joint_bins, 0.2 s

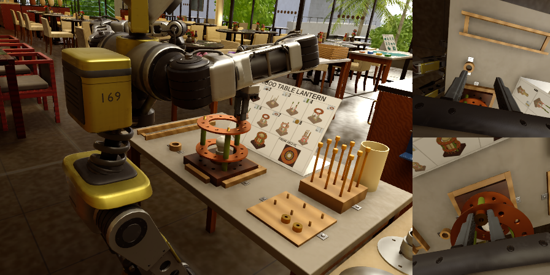R joints 101 10 -103 88 -78 79 -100, 434 13 948, 0 0 -100, -8 -100 0, 24. L joints 109 75 -98 124 -80 95 -40, 346 299 1002, 1 0 -100, 100 1 1, 51. Torso joints 396. Base. Camera -325 -745 1297, 58 72 -38, 79 -61 7

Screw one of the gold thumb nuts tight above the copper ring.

135 126 120 128 134 122 216 37 128 128 128 128 128 128 128 119 128 128 128 128
